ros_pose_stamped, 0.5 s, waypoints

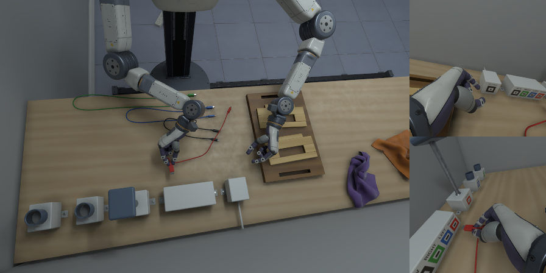R 666 -111 52, 76 3 -65, 1 -100 -3, 0, tips 15 41 125, 16 58 126, 7 45 64, -10 43 57, -22 41 52. L 685 200 85, 34 -74 -58, -94 -29 -17, 12, tips 15 -28 124, 15 -66 125, 7 -43 74, -10 -40 66, -21 -39 60. Base. Camera 826 -111 907, -28 16 -95, 14 98 13
right_pose: {position: {x: 0.6665, y: -0.1107, z: 0.0524}, orientation: {x: -0.909, y: 0.001, z: -0.417, w: 0.016}}
right_gripper: {position: 0.0000}
right_thumb: {thumb_x: 0.0147, thumb_y: 0.0415, thumb_z: 0.1246}
right_index: {index_x: 0.0162, index_y: 0.0576, index_z: 0.1255}
right_middle: {middle_x: 0.0065, middle_y: 0.0449, middle_z: 0.0642}
right_ring: {ring_x: -0.0100, ring_y: 0.0426, ring_z: 0.0569}
right_little: {little_x: -0.0219, little_y: 0.0412, little_z: 0.0517}
left_pose: {position: {x: 0.6851, y: 0.2004, z: 0.0854}, orientation: {x: 0.690, y: -0.559, z: 0.411, w: 0.207}}
left_gripper: {position: 0.0119}
left_thumb: {thumb_x: 0.0147, thumb_y: -0.0278, thumb_z: 0.1240}
left_index: {index_x: 0.0152, index_y: -0.0664, index_z: 0.1253}
left_middle: {middle_x: 0.0066, middle_y: -0.0431, middle_z: 0.0739}
left_ring: {ring_x: -0.0101, ring_y: -0.0403, ring_z: 0.0661}
left_little: {little_x: -0.0215, little_y: -0.0390, little_z: 0.0597}
base: {forward: 0.0000, left: 0.0000, turn_left: 0.000}

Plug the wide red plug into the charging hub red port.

right_pose: {position: {x: 0.6998, y: -0.1175, z: 0.0342}, orientation: {x: -0.906, y: 0.026, z: -0.423, w: -0.011}}
right_thumb: {thumb_x: 0.0157, thumb_y: 0.0477, thumb_z: 0.1224}
right_index: {index_x: 0.0171, index_y: 0.0521, index_z: 0.1240}
right_middle: {middle_x: 0.0065, middle_y: 0.0439, middle_z: 0.0666}
right_ring: {ring_x: -0.0100, ring_y: 0.0416, ring_z: 0.0594}
right_little: {little_x: -0.0208, little_y: 0.0402, little_z: 0.0538}
left_pose: {position: {x: 0.6846, y: 0.2000, z: 0.0850}, orientation: {x: 0.691, y: -0.559, z: 0.410, w: 0.207}}
left_thumb: {thumb_x: 0.0148, thumb_y: -0.0281, thumb_z: 0.1241}
left_index: {index_x: 0.0148, index_y: -0.0660, index_z: 0.1253}
left_middle: {middle_x: 0.0065, middle_y: -0.0433, middle_z: 0.0734}
left_ring: {ring_x: -0.0102, ring_y: -0.0403, ring_z: 0.0661}
left_little: {little_x: -0.0212, little_y: -0.0390, little_z: 0.0598}
base: {forward: 0.0000, left: 0.0001, turn_left: 0.000}
